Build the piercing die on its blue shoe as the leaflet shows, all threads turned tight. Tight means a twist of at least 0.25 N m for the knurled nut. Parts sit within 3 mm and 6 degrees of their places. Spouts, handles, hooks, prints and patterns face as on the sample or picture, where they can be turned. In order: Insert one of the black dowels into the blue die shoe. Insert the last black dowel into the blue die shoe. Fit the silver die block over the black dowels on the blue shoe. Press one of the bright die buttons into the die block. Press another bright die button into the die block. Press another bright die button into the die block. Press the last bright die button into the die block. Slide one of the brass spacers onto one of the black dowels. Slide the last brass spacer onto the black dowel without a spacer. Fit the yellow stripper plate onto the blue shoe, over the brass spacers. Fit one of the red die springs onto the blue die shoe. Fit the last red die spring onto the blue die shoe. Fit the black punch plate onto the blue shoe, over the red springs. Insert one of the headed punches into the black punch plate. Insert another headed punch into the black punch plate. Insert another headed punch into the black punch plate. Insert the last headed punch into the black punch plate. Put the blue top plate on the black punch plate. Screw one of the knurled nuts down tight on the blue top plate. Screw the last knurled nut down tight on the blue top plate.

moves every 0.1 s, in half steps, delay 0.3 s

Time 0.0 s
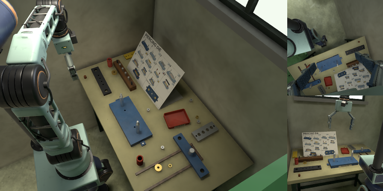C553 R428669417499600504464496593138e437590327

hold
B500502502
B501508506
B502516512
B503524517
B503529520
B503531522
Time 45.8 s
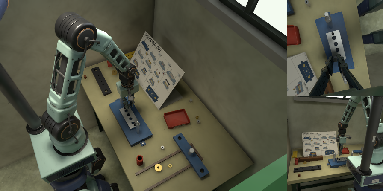C553 R483744419500600500411500454016e453599385

R500506500
hold
R500502500
hold
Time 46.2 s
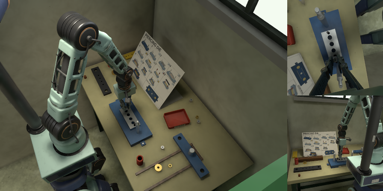C553 R481748418499600500411499454016e455600387

R500500500
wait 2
R500506500e498504510
R500514500500498500500
R500516500
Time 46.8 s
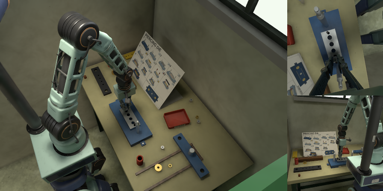C553 R481748418499600500411499454016e455600387

R501512498
R500512500
R500512500
R500512500
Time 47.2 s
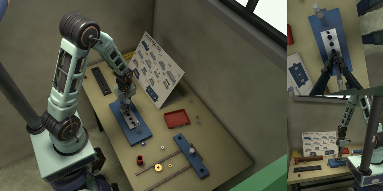C553 R481751418499600500411499454016e456602390

R500512500
R500514500
hold
hold
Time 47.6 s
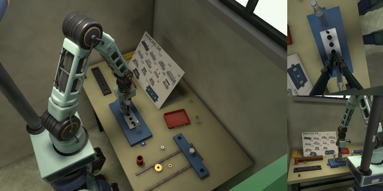C553 R481753418499600500411500454016e457603391

R500506500
R500502500500500500510
R500502500500500500506
hold
hold
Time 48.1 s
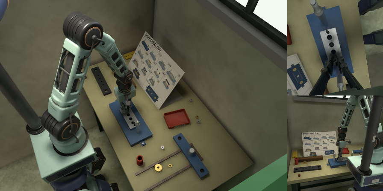C553 R481753418499600500411500454016e457603391

R500496500
R500490500
R500484500
R500486500
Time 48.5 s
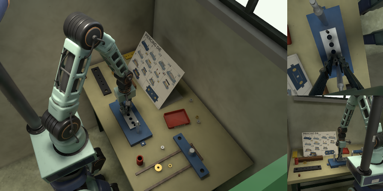C553 R481753418499600500411499454022e457603391

R500492500
hold
hold
R500500500498500499478
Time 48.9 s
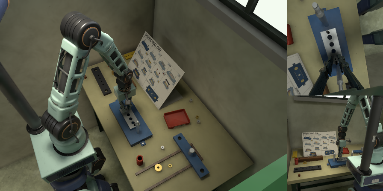C553 R481750418499600500411500454022e455601389

hold
R500500500500500500500
hold
hold
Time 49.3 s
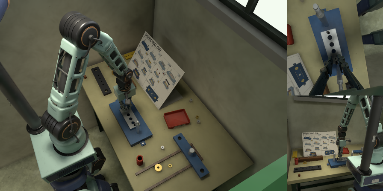C553 R481750418500600499411500454011e455601390

R500506500
R498514499
R498520499
R498524499
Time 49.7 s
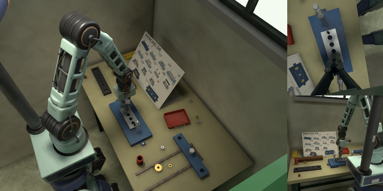C553 R481751418500600500411500454000e455602390

R498534499
R498540499
R497542498
R497542498
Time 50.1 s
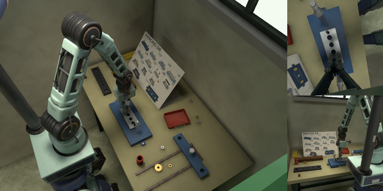C553 R481753418500600500411500454000e457603391

R498538496
hold
R497524498
R498516499
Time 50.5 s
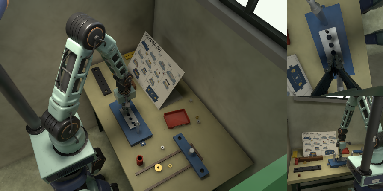C553 R481756418500600501411501454000e459604393

R500510500
R500506500
R500504500
hold
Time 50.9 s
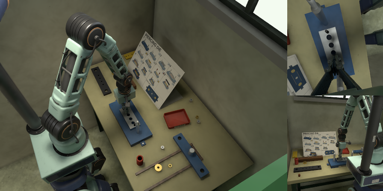C553 R481756418500600500411500454000e459604393

hold
R500492500
R506478499500502500500
R524466497500510500500
R546464493500518500529
R573472490500526500500
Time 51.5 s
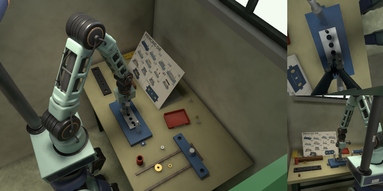C553 R481754418500600500411500454000e457603391

R591484489500532500500
R599492489499536502500
R601496488500536500500
R597500488500536500500
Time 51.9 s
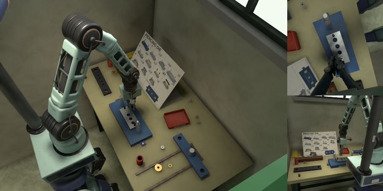C553 R493747417500600500405500468010e460602387

R598502486498536499500
R599504489500536497500e540532516
R599504489501536498500e541536514
R599504489501538498500
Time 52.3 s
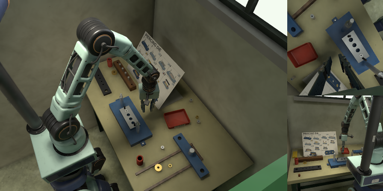C553 R516747414499600500400499496029e470608389

R597504488501536498500
R597502488500536497500
R599502489498536499500
R599504489500536500500
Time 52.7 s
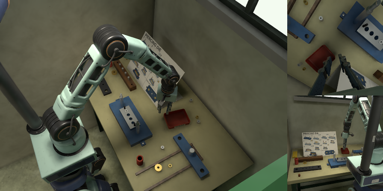C553 R537747412499600500403499524029e480617391

R599506489501536498500
R599510489500536497500
R597514488500536497500
R583518490501530498500
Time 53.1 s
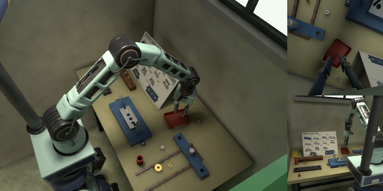C553 R559748410498600500413499550029e492630392

R565520492502522497500
R542522496501514496500
R523524499500508497500
R509520501501504498500
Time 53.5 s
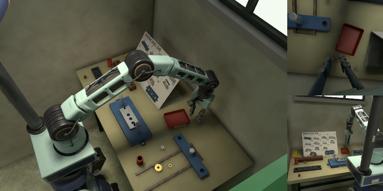C553 R579751407498600500428499570029e502646391

R504512501
R500508500
hold
hold
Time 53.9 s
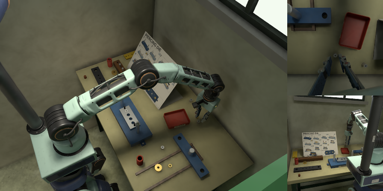C553 R583756407499600500432499574029e504651391

hold
hold
R502512501
R500524503
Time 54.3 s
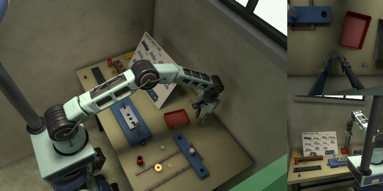C553 R583757407500600500432500574029e504651391

R499530502
R500528500
R500522500
R502514501
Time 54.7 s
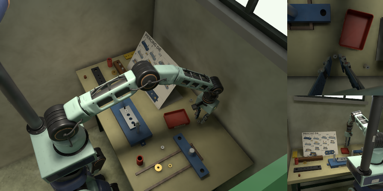C553 R583761407500600500432500574029e505654391

R500508500
R500504500
R500502500
R500502500500500500471
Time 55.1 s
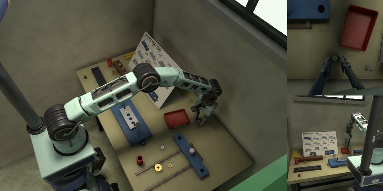C553 R583764407500600500432500574029e506656391

hold
hold
hold
hold
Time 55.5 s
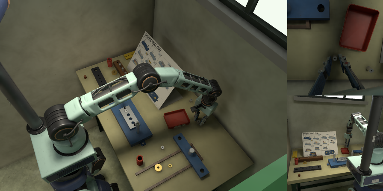C553 R583765407500600500432500574021e506656391

hold
hold
hold
R500486500
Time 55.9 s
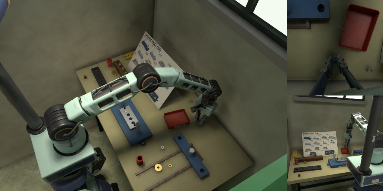C553 R583765407500600500432500574016e506656391

R497472500
R486456500
R470448501
R445444505499500502500
R422450506e445412520
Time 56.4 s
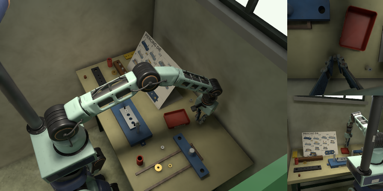C553 R583761407500600500432500574016e504651391

R408460506
R404470508
R402480507
R399486507
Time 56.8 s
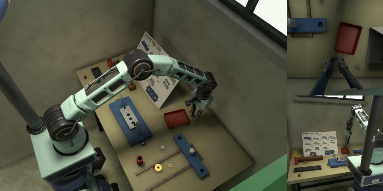C553 R569750408500600500432500574016e493632394

R399490507
R399492507
R401492506
R402492507
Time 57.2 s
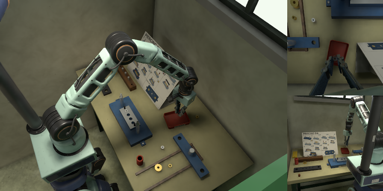C553 R547745410500600500432500574016e479618394

R399492507
R399492507
R399494507
R399496507
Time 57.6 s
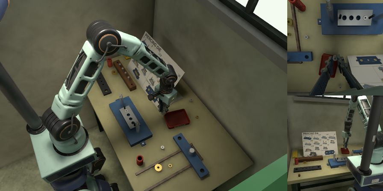C553 R525744411500600500432500574016e466608393

R399498507e441474493
R402502507
R419508507
R438514505
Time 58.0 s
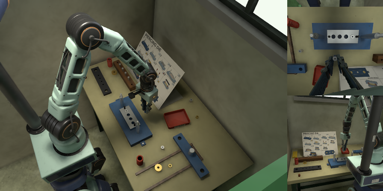C553 R502742412500600500432500574016e453601390

R459520503
R477522501
R490518500
R499512502
